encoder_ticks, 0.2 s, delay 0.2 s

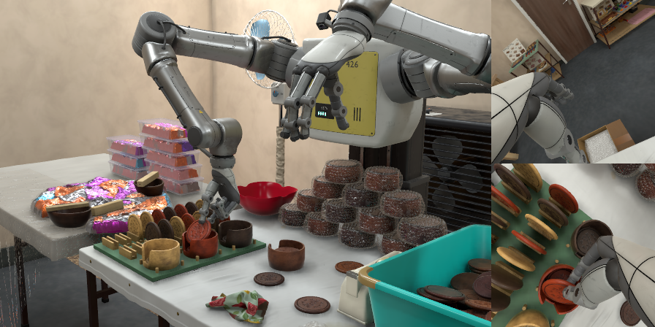R joints 97 47 -122 120 -104 46 99, 451 -178 94, 64 -6 -77, -76 6 -64, 0, tips 17 41 134, 19 59 136, 7 48 68, -11 47 60. L joints 65 71 -39 105 69 -84 45, 699 364 425, 0 0 -100, -100 0 0, 104, tips 9 10 133, 25 -112 135, 6 -113 135, -11 -113 131. Torso joints 731. Base. Camera 1422 922 560, -70 -69 -21, -70 71 0
3149,2580,661,3409,864,2568,3172,0,17,41,134,19,59,136,7,48,68,-11,47,60,2786,2856,1601,3245,2827,1093,2561,104,9,10,133,25,-112,135,6,-113,135,-11,-113,131,731,0,0,2048

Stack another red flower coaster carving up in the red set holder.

3140,2570,653,3395,854,2557,3175,0,17,40,134,18,60,136,7,48,69,-11,46,60,2786,2857,1601,3246,2828,1092,2561,104,9,10,133,25,-112,135,6,-113,135,-11,-113,131,730,0,0,2048
